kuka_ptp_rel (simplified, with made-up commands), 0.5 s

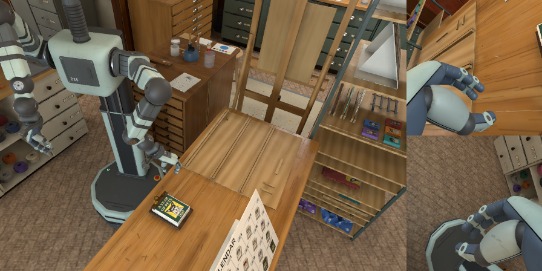R joints 147 -13 26 117 11 -31 113, 404 -43 264, 0 51 -86, 1 -86 -51, 14, tips 12 25 105, 20 52 105, 6 52 105, -8 34 55. L joints 110 40 18 121 68 16 89, 303 420 111, 1 0 -100, 25 -97 1, 28, tips 13 -19 104, 20 -60 106, 5 -59 105, -8 -34 55. Torso joints 821. Base. Camera 986 643 1048, -70 -9 -71, -17 98 4

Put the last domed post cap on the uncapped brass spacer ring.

R: PTP_REL {A1 -0.30, A2 -0.07, A3 -0.11, A4 -0.04, A5 -0.01, A6 0.26, A7 -0.03}
R: GRIP(14.7)
L: PTP_REL {A1 3.18, A2 16.10, A3 -13.10, A4 8.24, A5 -1.36, A6 13.13, A7 2.46}
L: GRIP(27.8)
SET_torso({t1 1.7})
